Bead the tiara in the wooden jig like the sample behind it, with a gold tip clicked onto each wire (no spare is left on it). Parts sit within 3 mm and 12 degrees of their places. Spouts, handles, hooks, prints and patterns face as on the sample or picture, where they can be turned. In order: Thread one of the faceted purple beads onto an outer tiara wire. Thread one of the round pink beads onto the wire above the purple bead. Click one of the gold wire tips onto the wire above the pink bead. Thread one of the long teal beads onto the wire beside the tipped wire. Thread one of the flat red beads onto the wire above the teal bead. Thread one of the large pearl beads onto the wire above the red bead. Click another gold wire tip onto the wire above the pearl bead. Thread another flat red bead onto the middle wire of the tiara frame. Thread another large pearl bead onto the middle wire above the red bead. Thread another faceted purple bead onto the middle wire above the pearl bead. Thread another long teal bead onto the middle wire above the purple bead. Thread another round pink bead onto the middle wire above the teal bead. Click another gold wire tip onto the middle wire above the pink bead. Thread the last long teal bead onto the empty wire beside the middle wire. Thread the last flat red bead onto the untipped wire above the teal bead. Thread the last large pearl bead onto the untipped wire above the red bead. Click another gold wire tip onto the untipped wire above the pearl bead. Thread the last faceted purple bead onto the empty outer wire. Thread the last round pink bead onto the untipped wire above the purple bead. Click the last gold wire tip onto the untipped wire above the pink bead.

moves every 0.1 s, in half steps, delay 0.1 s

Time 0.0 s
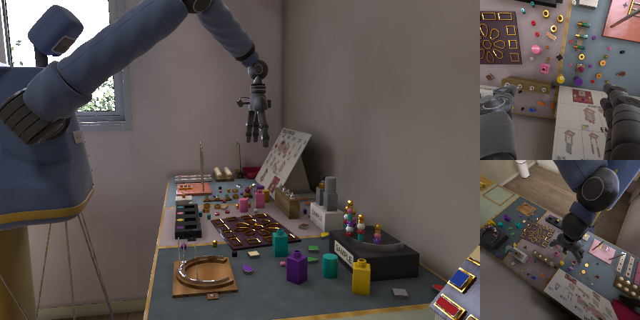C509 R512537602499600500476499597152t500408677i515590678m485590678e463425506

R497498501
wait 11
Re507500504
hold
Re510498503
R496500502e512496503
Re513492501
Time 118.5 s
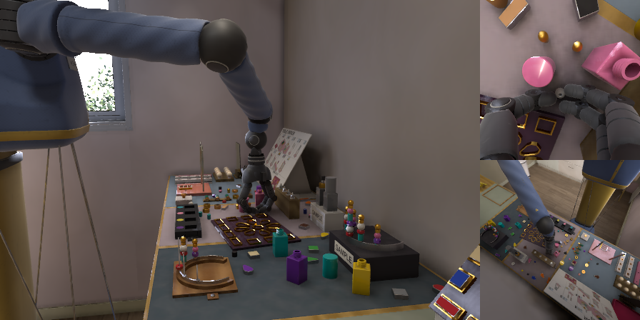C509 R509597566500600500585500552007t500483658i515516660m485510660e484466472

R493462489i500498500e499474486
R484456467500502500500
R474456442500504500500m500499500
R466460420500506500500i500497499
R461468409499506502500t500502499
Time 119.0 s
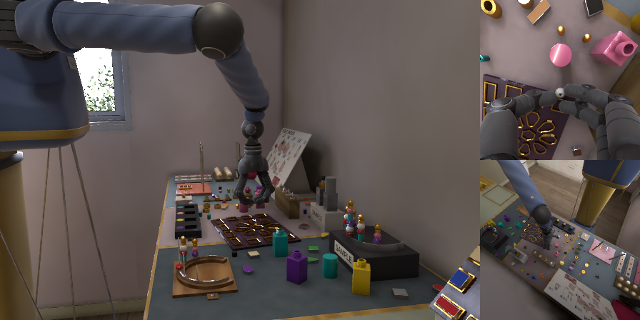C509 R504586554501600500587499550006t500484659i515515660m485509660e480459458

R460474407499506502500e460484407
R460476407499506502500e456482406
R459478404499506502500e452484409
R458482403499506502500e446490407
R459480404499508502500e442488410
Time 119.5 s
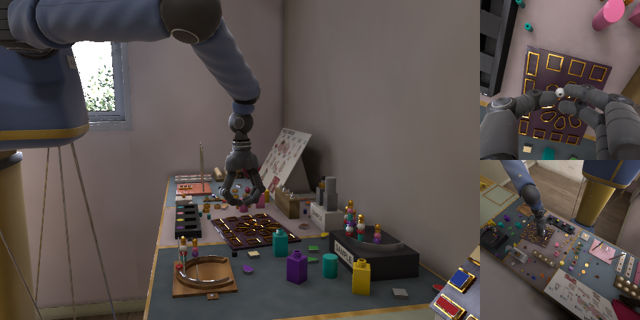C509 R494581528501600500589499545005t500484658i515515660m485509660e468454432

R459478404499508502500e436488408
R458480406499506502500e433492414
R457482404499506502500e427492415
R459480404498506499500e422488416
R459480404498506499500
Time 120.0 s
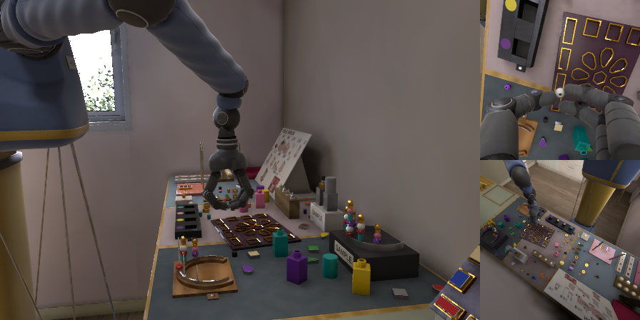C509 R484576501501600500592499539005t500484658i515515660m485509660e449451408

R459478404499506502500
R459480404499508502500
R458480406500508500500
R459480404499506502500
R459480404499506502500
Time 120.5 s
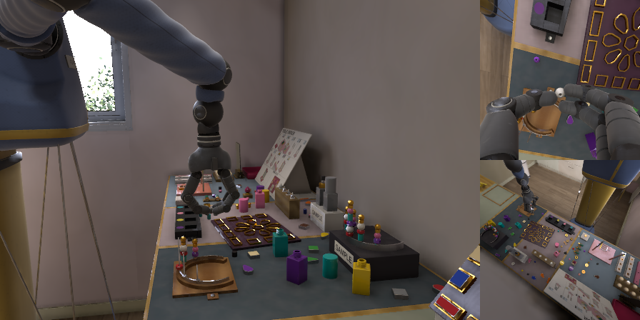C509 R473571474500600500594500533005t500484658i515515660m485509660e423450387

R460482407498506499500
R459484408498506499500
R462486412499508502500
R465490419499508502500
R467494429
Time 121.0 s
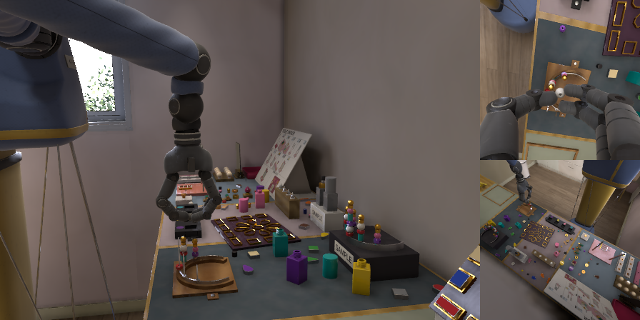C509 R464567450500600500596500527005t500484658i515515660m485509660e396449374

R477500449498504499500
R486506469
R492506486
hold
hold
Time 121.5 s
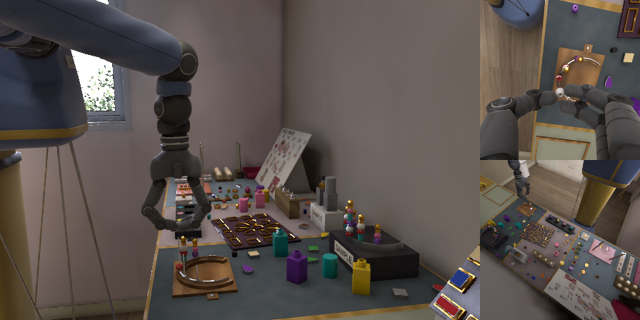C509 R461569441501600500597499525005t500484658i515515660m485509660e387449371

hold
hold
hold
R498496503
hold
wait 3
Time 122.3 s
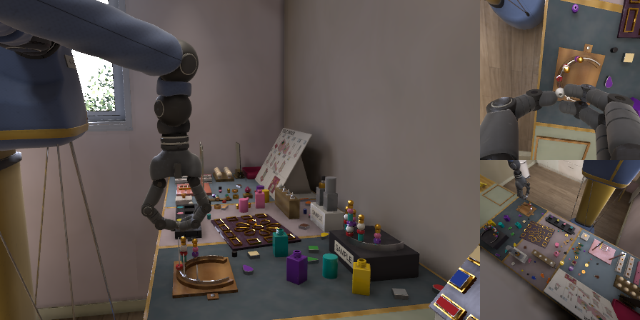C509 R461569441501600500597500525005t500484658i515515660m485509660e387449371

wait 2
R496508500
R497520498
R497522498
R500518500
R499516502500500500500
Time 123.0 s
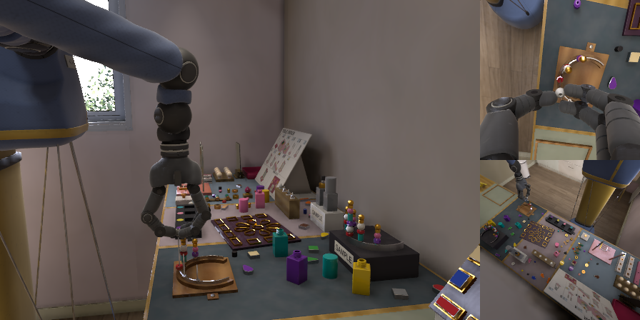C509 R460574441500600500597500525005t500484658i515515660m485509660e388450372

R496518502
R496528502
R497538501
R497546501
R497546501
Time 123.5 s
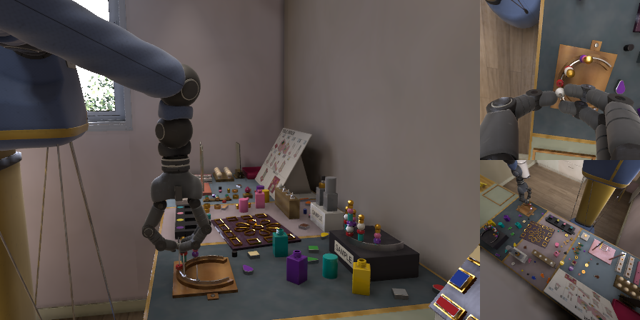C509 R460583441500600500597500525005t500484658i515515660m485509660e392451373

R499538502
R497526501t500501500
R497510501i500499500
Rt500499500i500501500m500501500
Rt500498500i500502500m500503500
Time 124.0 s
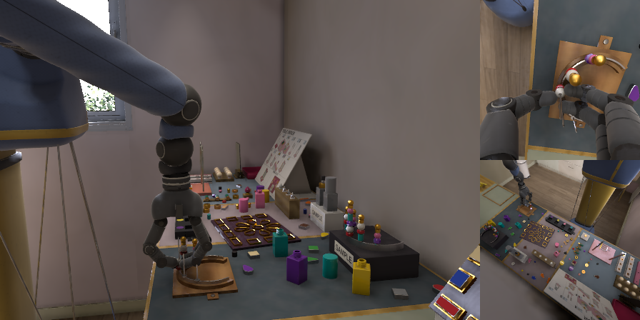C509 R460590441500600500597500525006t500484659i515516661m485509660e394452374

Rt500496500i500504500m500504500
Rt500496500i500504500m500505500
Rt500498500i500502500m500507501
hold
Ri500499499m500504500
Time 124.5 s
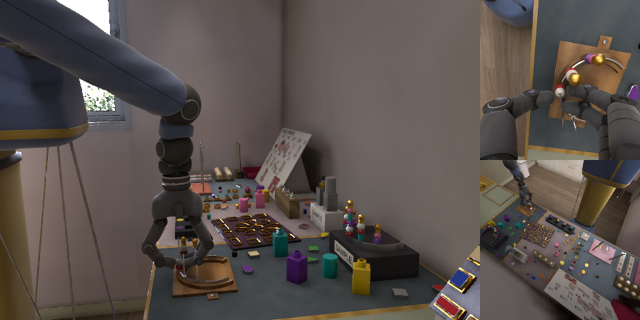C509 R460590441500600500597500525015t500480659i515519661m485516660e394452374

hold
hold
hold
R498482503t500499500i500501500m500502500
R498464503
R496446502
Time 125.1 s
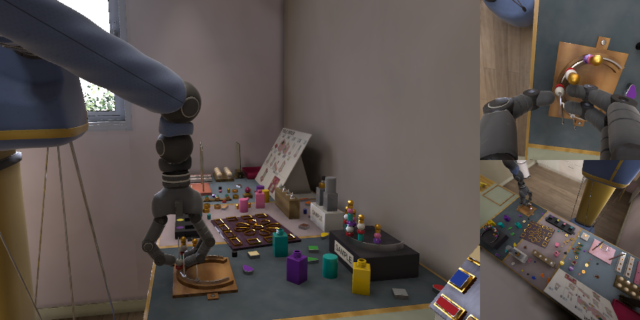C509 R460586441500600500597500525017t500480659i515519660m485519660e393451373

R497432501
R499422502e472498493
R499422506e475500495
R496434526
R495454551
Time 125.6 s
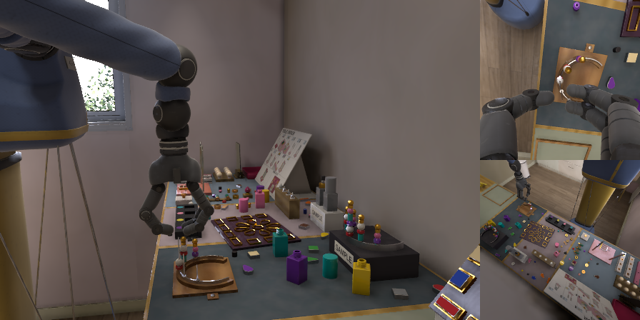C509 R460568443501600500597499525018t500479659i515520660m485520660e387450371

R493498575
R492536591e581504525
R490554594
R490556594e592506536
R488556591e589510541
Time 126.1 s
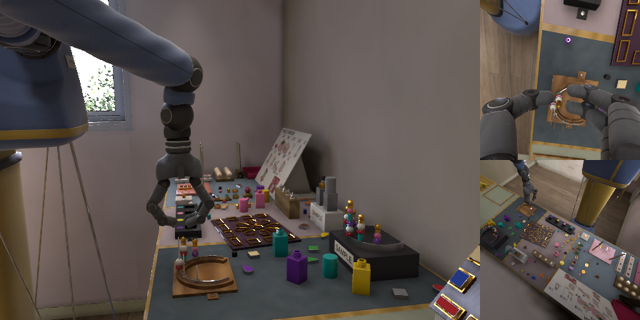C509 R458577465500600499597500525018t500479659i515520660m485520660e410451380

R491550585e586510544
R489552577
R492548568
R492540549
R494528529
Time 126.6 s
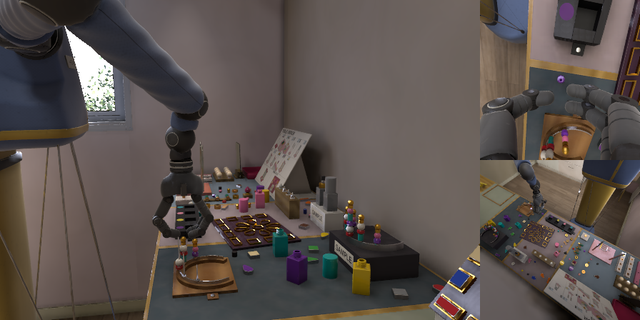C509 R456590484500600499597500525018t500479659i515520660m485520660e431456393

R496514511
hold
hold
hold
hold
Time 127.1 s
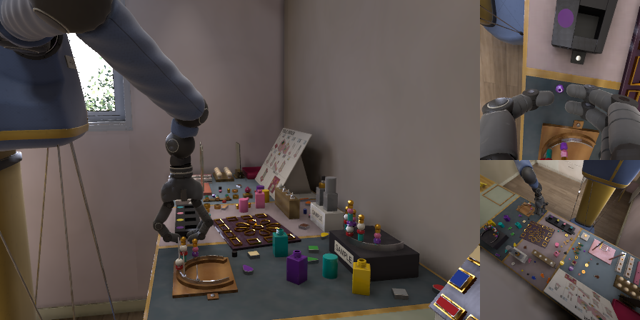C509 R456592486500600500597500525018t500479659i515520660m485520660e432457394

hold
R499496502
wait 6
R497506498
R496516495
R498520496
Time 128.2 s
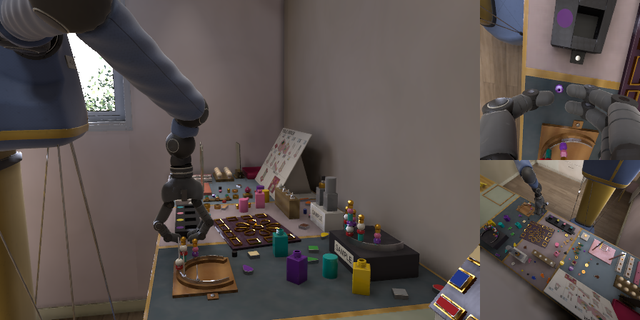C509 R456594485500600500597500525018t500479659i515520660m485520660e432458394

R498520499
R497518501
R496512502
R499504502
R499502502
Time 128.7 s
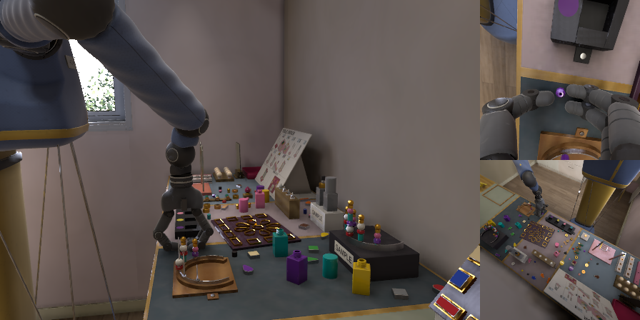C509 R456598485500600500597500525018t500479658i515520660m485520660e432460394

Ri500500501
Rt500504501i500497501m500496501
Rt500505501i500496501
Ri500496500m500495500
Rt500503500i500495500m500495500
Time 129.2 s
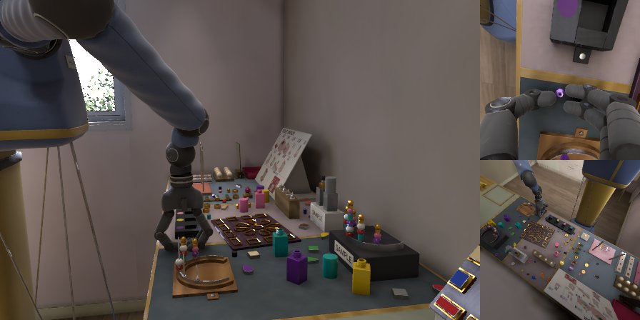C509 R456598485500600500597500525010t500483659i515517660m485516660e432460394

Rt500499500i500499500m500495500
Rt500498500i500501500m500495500
Rm500495500
Rm500496501
Rt500500501i500501501m500501501
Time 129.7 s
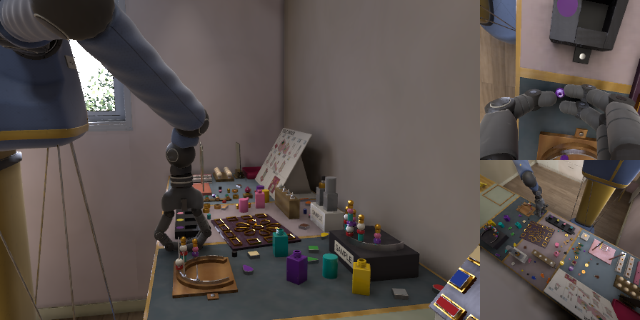C509 R456598485500600500597500525007t500483658i515516659m485509659e432460394

Rt500501500i500499500m500502500
Rm500502500
Rt500501500m500501500
Rm500499500
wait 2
R497490501
R497480501
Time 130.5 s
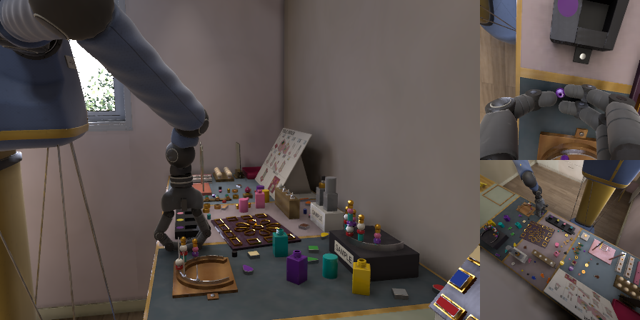C509 R456598485500600500597500525006t500484658i515516659m485509659e432460394

R498468499t500501500i500498500
R499462495e485480486
R498452480500504500500
R502444462500506500500
R504440439500506500500
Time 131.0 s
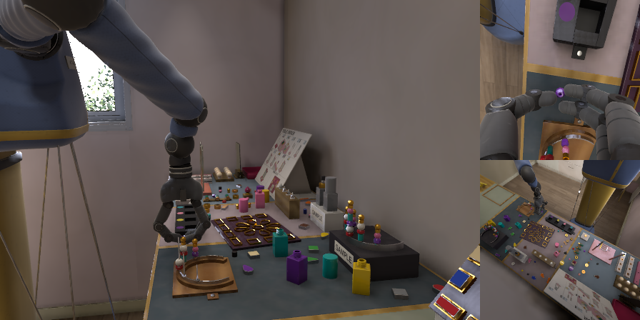C509 R456589481500600500597500523006t500484658i515515660m485509659e425455388

R504442426500504500500
R505446417500506500500t500502499
R506450415497506501500
R506454415497506501500
R507458418499506502500t500501500
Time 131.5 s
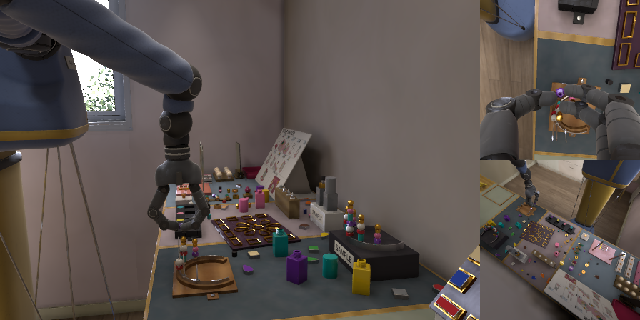C509 R458575460500600500598499518005t500484658i515515660m485509659e401451376

R506464424500506500500i500498499
R503472432498504499500
R502486450498504499500
R500498469497504501500
R500502488
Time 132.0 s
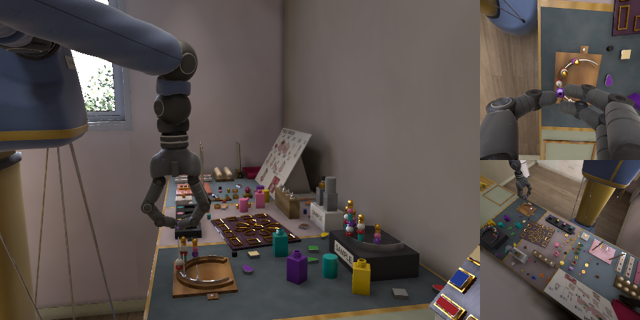C509 R460568442500600501599499514006t500484658i515515660m485509659e387450371

hold
hold
hold
hold
hold
hold
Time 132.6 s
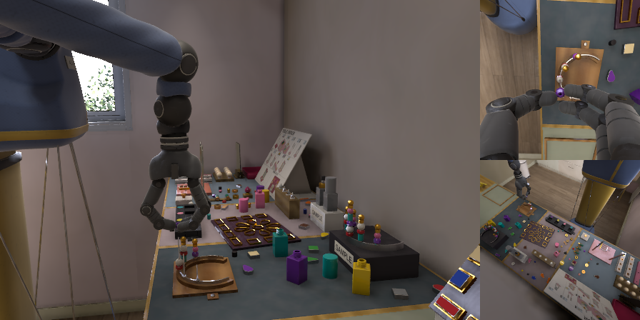C509 R460569441500600500599500513006t500484658i515515660m485509659e387450371

hold
hold
R497510501
R497522501
R497522501
R497518501
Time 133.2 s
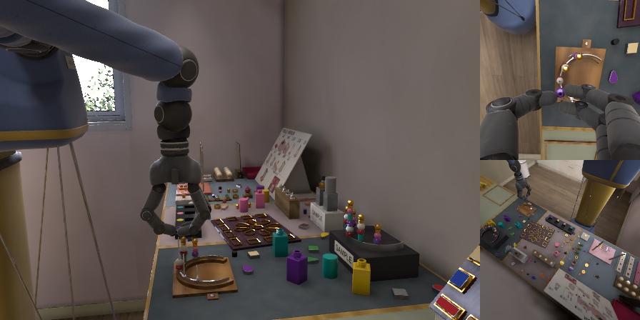C509 R460573441500600500599500513006t500484658i515515660m485509659e388450372

R497518501
R497522501
R499534502
R497544501
R497540501
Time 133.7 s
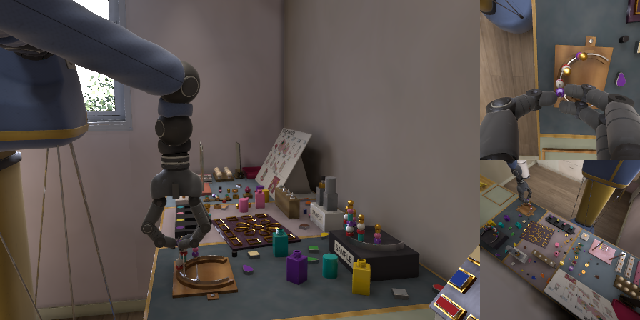C509 R460582441500600499599500513006t500484658i515515660m485509659e391451373

R496528502
R496512502i500499500
Rt500499500i500501500m500501500
Rt500497500i500502500m500503500
Rt500496500i500503500m500504500
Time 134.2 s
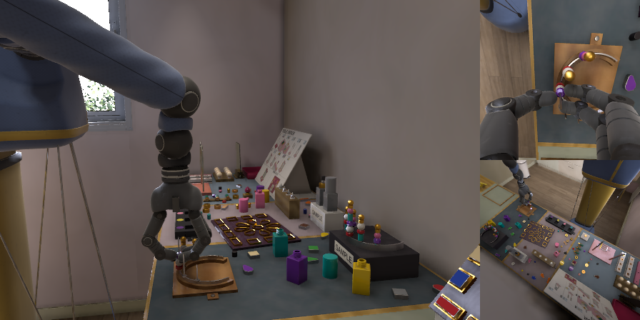C509 R460586441500600500599500513008t500483658i515516660m485510659e393452373

Ri500503500
Rt500499500i500501500m500505500
Ri500499500m500505501
hold
Ri500499500
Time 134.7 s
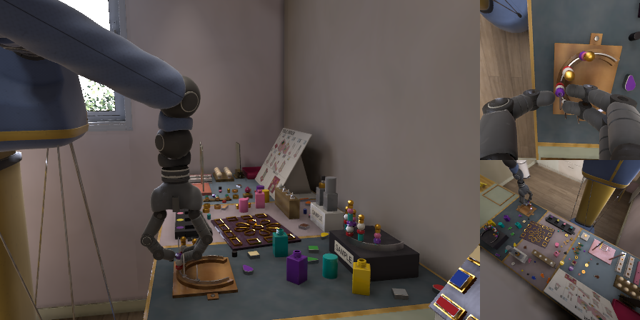C509 R460586441500600500599500513014t500480658i515518660m485516660e393452373

hold
hold
R499482502i500501500m500501500
R499466502
R498448503
R496434502
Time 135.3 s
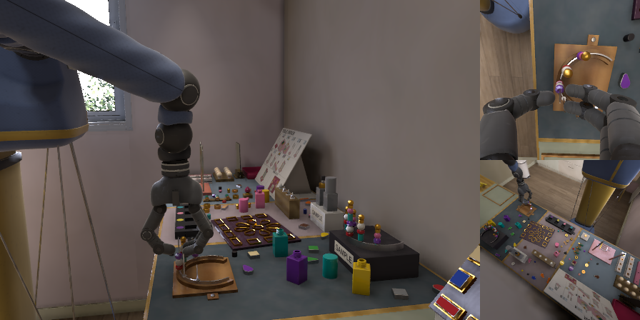C509 R460580441500600500599500513015t500481658i515518660m485517660e390451372

R499420502500498500500
R497418510500494500500
R502440540499486502500
R504470575499478502500
R509498598499474502500e589500527
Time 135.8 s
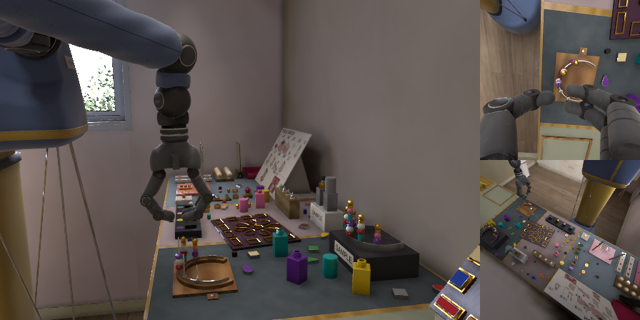C509 R461564449501600500597499523015t500481658i515518660m485518660e392450373

R508516607499472502500
R508524607500472500500e605498542
R507524606500472500500e602496544
R507520609501470498500e603500554
R506522611502470501500e603508561
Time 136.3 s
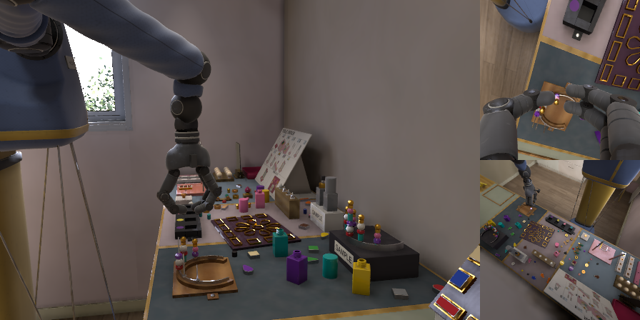C509 R463570477501600499588500548015t500481658i515518660m485518660e422449386

R505524605502472501500e597508564
R508524605500472500500e596510569
R507524606500472500500e593516574
R507522606501472498500e586520579
R507522606503472499500e579518582
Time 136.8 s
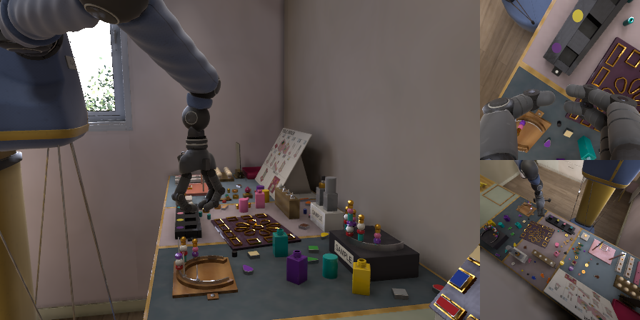C509 R465577506500600499572500569015t500481658i515518660m485518660e450453409

R505522605502472501500e578516588
R506522604500472500500
R509522603501472498500
R508524600501472498500
R505526594500472500500e552522589
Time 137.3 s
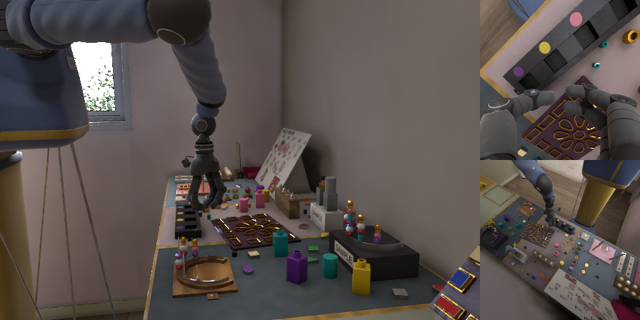C509 R468584533500600499551501586015t500481658i515518660m485518660e470458436

R504526586500472500500e544518582
R503526576503474499500e532518568
R501524554503480499500e518520541
R500518531501488498500
R499510513501494498500
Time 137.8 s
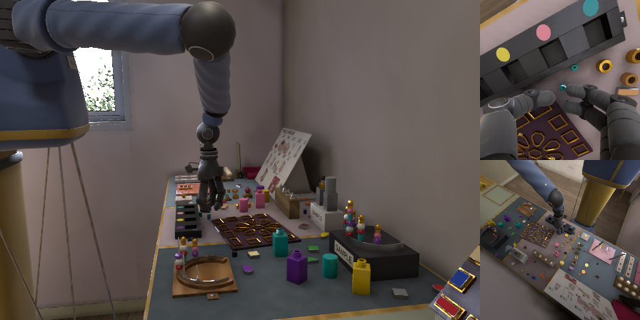C509 R469592550500600500533500594015t500481658i515518660m485518660e478463454

hold
hold
hold
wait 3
R498506499
R498516499
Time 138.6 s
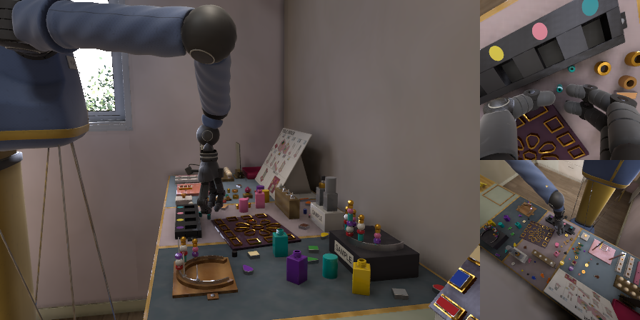C509 R469592551500600500532500595015t500481658i515518660m485518660e478464454

R498522499
R497522501
R496518502
R498512503
hold
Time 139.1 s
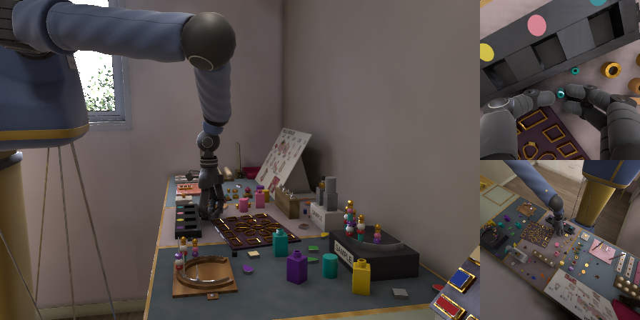C509 R469598551500600500532500595015t500481658i515518660m485518660e478467454

R497500501
Rt500504500i500496500m500496500
Rt500505501
Ri500496501m500496501
Rt500504501i500496501m500496501
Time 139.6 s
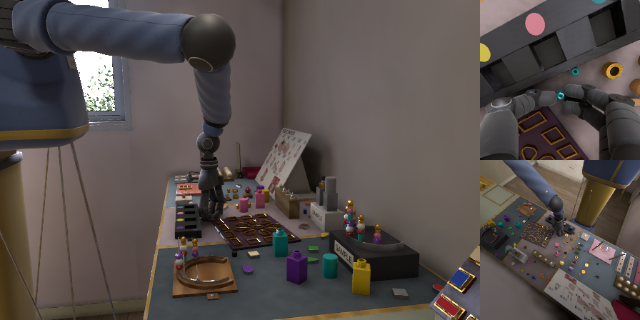C509 R469598551500600500532500595007t500485658i515515660m485514660e478468454

Rt500503500i500496500m500495500
Rt500498500i500501500m500495500
Rt500499500i500499500m500498500
Rt500501499i500498499m500500499
hold
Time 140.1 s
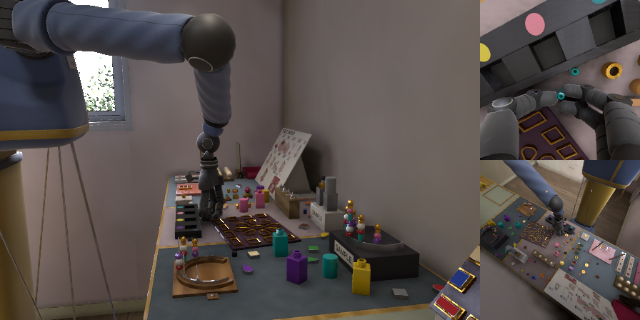C509 R469598551500600500532500595004t500485658i515514660m485509660e478468454

hold
R498490499
R498478499
R497466498500502500500
R496460491500504500500e496474484
